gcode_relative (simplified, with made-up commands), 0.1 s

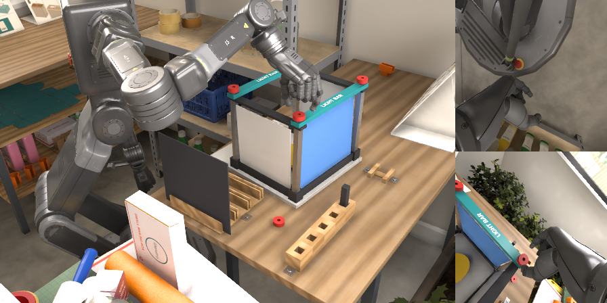R 381 -485 1098, 2 -2 -100, 66 -75 3, 27, tips 15 18 124, 15 76 125, 6 43 74, -10 40 66, -22 39 60. L 55 309 388, 14 72 -68, -8 69 72, 27, tips 15 -17 124, 15 -76 126, 7 -44 74, -10 -40 66, -21 -39 59. Base. Camera -68 -1364 1629, 24 79 -56, 95 -32 -5

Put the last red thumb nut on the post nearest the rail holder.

T1 G91 G1 X3.9 Y-6.0 Z1.4 A0.1 B0.2 C3.2 S27.3
T2 G91 G1 X0.0 Y0.0 Z0.0 A0.0 B0.0 C0.0 S26.9
